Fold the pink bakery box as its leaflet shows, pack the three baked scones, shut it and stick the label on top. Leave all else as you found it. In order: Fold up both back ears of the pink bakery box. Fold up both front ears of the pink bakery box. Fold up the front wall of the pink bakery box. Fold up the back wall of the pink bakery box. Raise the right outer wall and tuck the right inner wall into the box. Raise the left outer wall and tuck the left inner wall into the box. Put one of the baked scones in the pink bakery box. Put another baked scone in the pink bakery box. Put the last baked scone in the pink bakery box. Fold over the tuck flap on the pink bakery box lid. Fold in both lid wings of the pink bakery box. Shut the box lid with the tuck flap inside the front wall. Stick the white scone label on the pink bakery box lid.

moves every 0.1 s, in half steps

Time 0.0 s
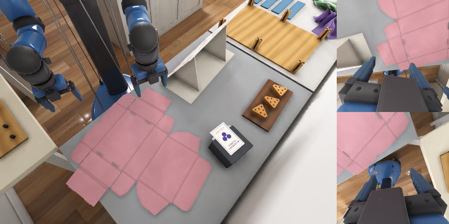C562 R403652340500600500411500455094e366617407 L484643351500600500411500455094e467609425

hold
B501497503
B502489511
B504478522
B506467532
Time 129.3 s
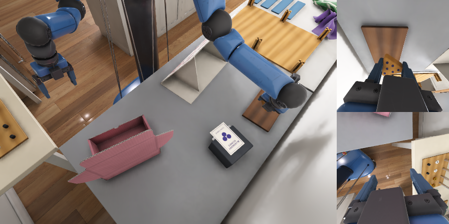C562 R398644351484598485434478428094e401618434 L604667350521588542431483571051e540601385

L416464417508506486500
L412466420507506488500
L411464421504506489500
L410464423501508487500
L406464427498510487500
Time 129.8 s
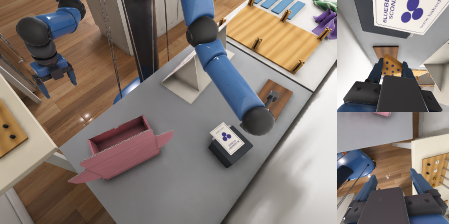C562 R398644351484598485434478428094e401618434 L579657327536582544434488574051e527600374

L403462433495512488500
L399462442491514488500
L392464454488516489500
L387470472483518490500
L383476491478520494500
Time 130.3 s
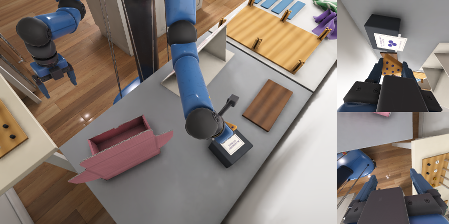C562 R398644351484598485434478428094e401618434 L546647313551581527447506585051e511603375

L383484511476520498500
L385492528476522502500
L387504541476520509500
L386516545478518515500
L385524540482516520500
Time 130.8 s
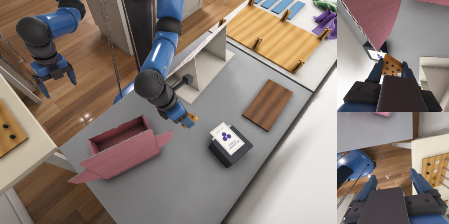C562 R398644352484598485434478428094e401618434 L514647322548588497463523590051e501614398

L382530529487514523500
L382536513491510527500
L383540495495506532500
L387542476502502533500
L396542461508496534500
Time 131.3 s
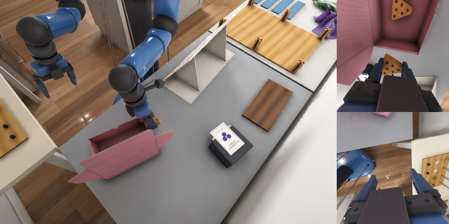C562 R398644352484598485434478428094e401618434 L482657322523597491463517591051e497615402

L415540456513492533500
L443536463516490528500
L470524476514490520500
L492510491
hold
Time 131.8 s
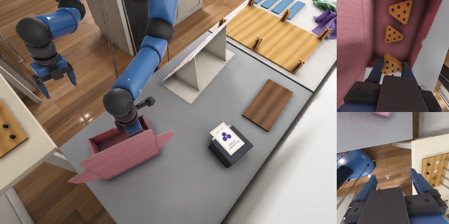C562 R398644351484598485434478428094e401618434 L471664315506600503455500589051e493610389

L502498501499500502500
hold
L499512497
L501532494499498502500
L502548492
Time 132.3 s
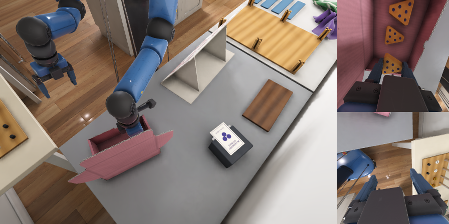C562 R398644351484598485434478428094e401618434 L471669315505600502454500589051e494610389

L504560493499498502500
L503562495
L501556498500498500500
L498546499
L498534499
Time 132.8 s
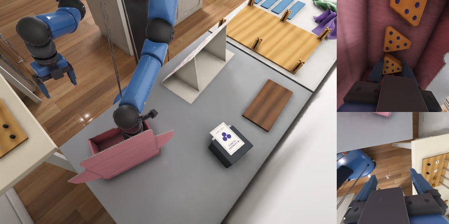C562 R398644351484598485434478428094e401618434 L471684313504600502453500588051e493609387

L500522500499500502500
L500516500
L501512503
hold
hold
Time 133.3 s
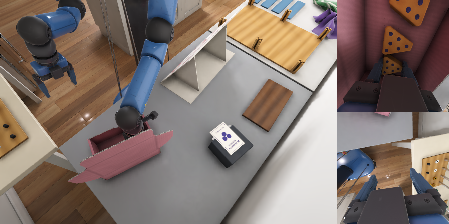C562 R398644352484598485434478428094e401618434 L471687313504600502453500588051e493609386

hold
L501500498500500500500
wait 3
L500500500500500500521
hold
hold
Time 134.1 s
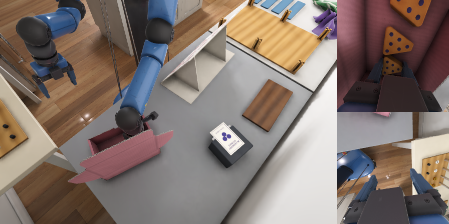C562 R398644351484598485434478428094e401618434 L472687313504600502453500588051e493609386

hold
hold
hold
hold
hold
L499484502
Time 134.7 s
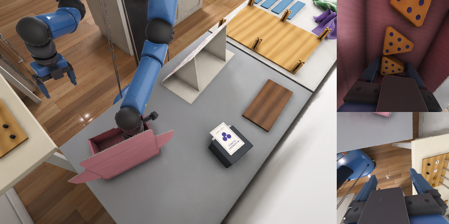C562 R398644351484598485434478428094e401618434 L472687313504600502453500588072e493609386

L498468503
L497446505
L498426508
L496410516497500501500
L492400523495500501500
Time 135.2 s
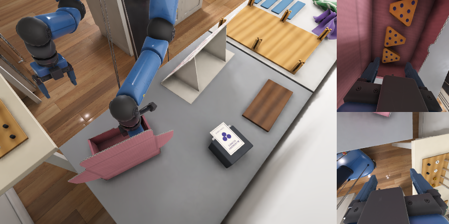C562 R398644351484598485434478428094e401618434 L471670315503600500453501588072e494611391

L490396533488500505500
L490398541483500506500
L491410539484500507500
L494428531488500505500
L497462517494500503500
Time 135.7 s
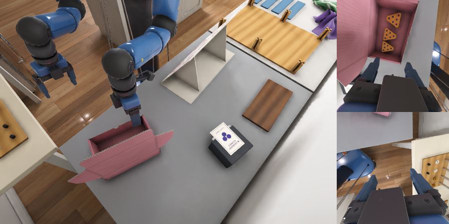C562 R398644352484598485434478428094e401618434 L468646324498599488452510587072e496615401

L497490505
L498500499500500500500
hold
hold
B501494506
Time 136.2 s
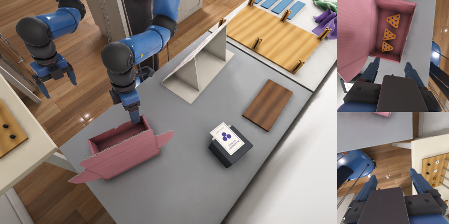C562 R398644351484598485434478428094e401618434 L468643325498599486452511587072e496615402

B503485517
B505474529
B507464540
B509456549
B511449557
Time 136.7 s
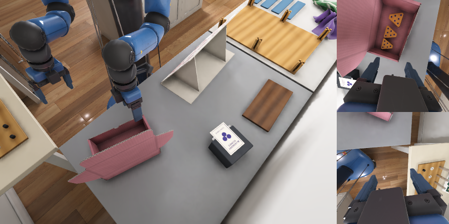C562 R396644345486598483443478421094e388618427 L469643327499599486442511581072e487615407

B512444563
B513441567
L501500498 B514441568
B514441568
B514443566
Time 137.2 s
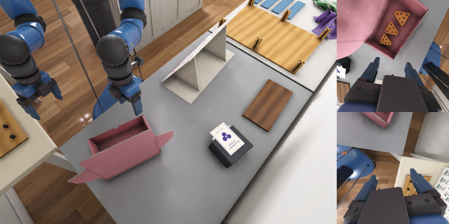C562 R392644330491598480465478409094e364618407 L467643331503599486423511563072e465615413

B512447561
B510453554
B508460545
B507469536
B504479525
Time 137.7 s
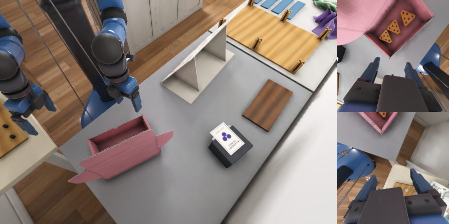C562 R392644317495598479483479404094e350618388 L465643333506599487413512547072e448615413

B502489513
hold
hold
hold
hold
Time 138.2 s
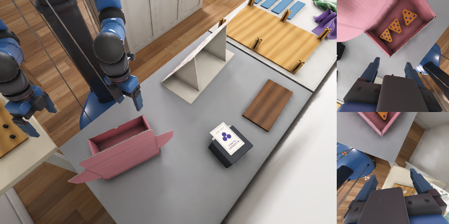C562 R394644316496598479486478403094e349618386 L466643334506599487411511545072e446615413

hold
hold
R498504499 L498504499 B500500500
R502516501e500518500 L502516501e500518500
R502532501e500536500 L502534504e500536500
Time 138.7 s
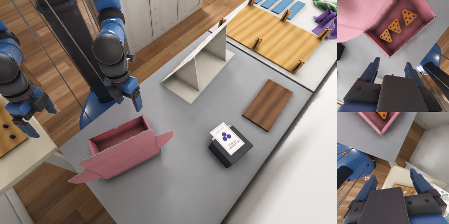C562 R393646316496598479486478403094e349619386 L466645334506599487412511545072e446616414

R502544501e500544500 L502546501e499544502
R500550500e498542503 L499548497e499542502
R498548499e498542503 L498546499e499542502
R498538499e500540500 L498538499e500540500
R500526500e503538495 L500526500e500538496
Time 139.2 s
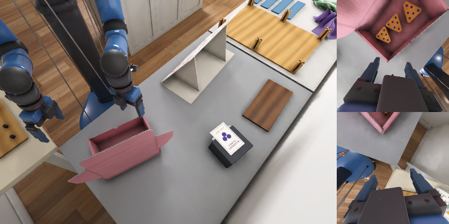C562 R393659316496598479486478403094e349631386 L466657334506599487411511545072e446628414

Re502522497 Le500522496
hold
hold
L499502502
hold
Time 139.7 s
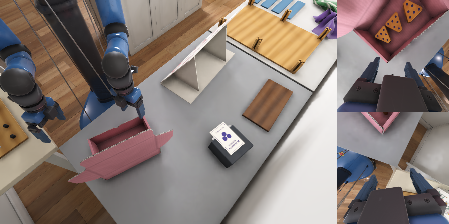C562 R393660316496598479486478403094e349634386 L466659334506599487411511545072e446631413

R504498498502504497460 L500500500501496503460
R514490487504518484460 L507500495499484513460
R527478476507534472460 L517500491499470525460
R539470465511546460500 L523502488501456535500
R544466459518554453460 L527502485502450540460
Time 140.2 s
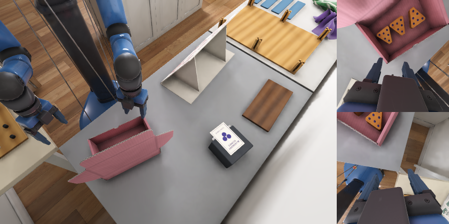C562 R398657312507598483465486407081e351633380 L468659333495599487405499530056e450630410

R546462455525556452466 L525502489503448543460
R548462456530554455500 L520502493505448544465
R545462457536554458500 L515504497507448543500
R543462458541552461500 L513504501508450542500
R543462458546550464500 L511506502507456536500
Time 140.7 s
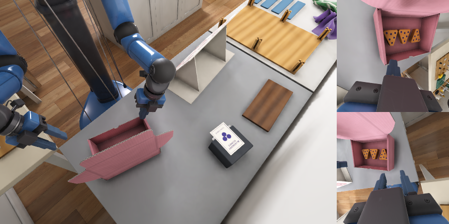C562 R412646299546589498425537445040e355629366 L475660330460589480414456476000e458628408

R543462458553546468500 L506504501505466528500
R538464457558542471500 L503502502503482515500
R536466458562540473500
R533468459566536478500
R532468461567532483500
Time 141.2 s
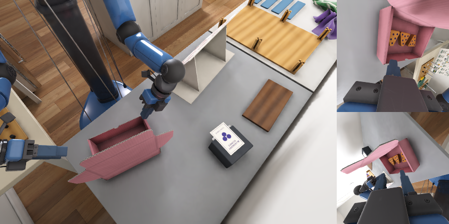C562 R422636287571568520430571509040e357620348 L476660330451584475426445461000e460628409

R529468461570530487500
R527472465573528489500
R523474467573524493500
R519478472574520499500
R518480473575518502500
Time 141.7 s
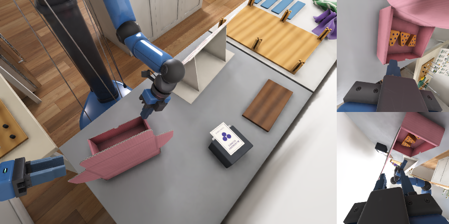C562 R429628277583540539445547569040e359606331 L476660330452584475425446462000e460628409

R517480475572516502500
R519482479564514502500
R523488488551512499500
R527494502531508502500
R526498508516504504500
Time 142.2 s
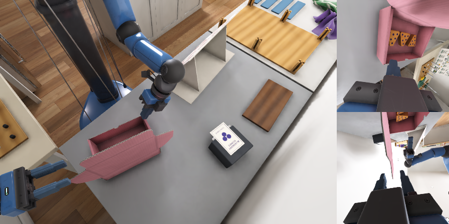C562 R435624273588518545454503589040e363592320 L476661330452584475425446462000e460628409

R514500508
R504500505
hold
hold
hold
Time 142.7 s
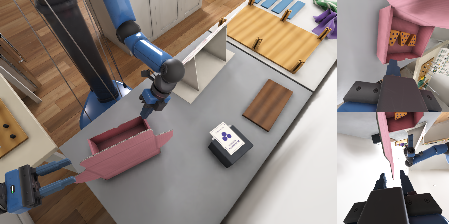C562 R437624273588517545455500589040e364592321 L476660330452584475425446462000e460628409

R500500500500500500484 L500502500
R508498502502498501500 L500510500
R514498504 L499518497
R521500507 L499524497
R527500509499500497500 L501528498
